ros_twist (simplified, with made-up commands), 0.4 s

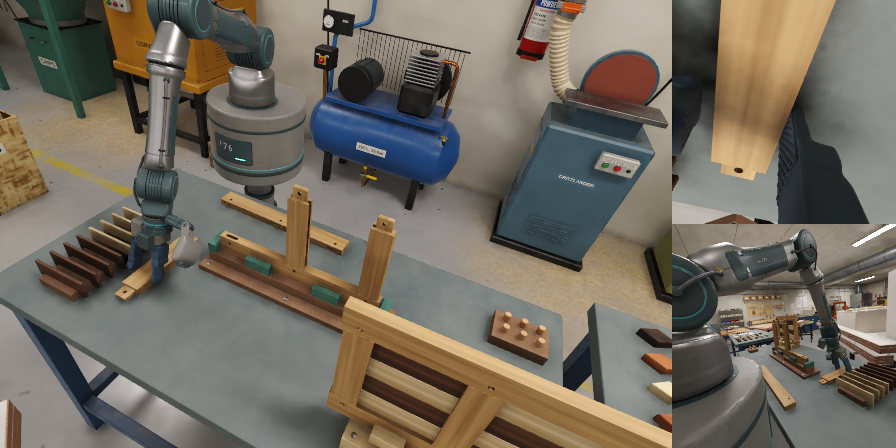R 660 106 778, 26 -1 -97, 4 100 0, 60. Base. Camera 1137 716 1535, -74 -24 -63, -39 92 10

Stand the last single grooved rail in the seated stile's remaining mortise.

twist: {linear: {x: 0.002, y: 0.000, z: 0.001}, angular: {x: 0.00, y: 0.01, z: -0.01}}
gripper: {position: 0.040}
cmd_vel: {linear: {x: 0.000, y: 0.000}, angular: {z: 0.000}}
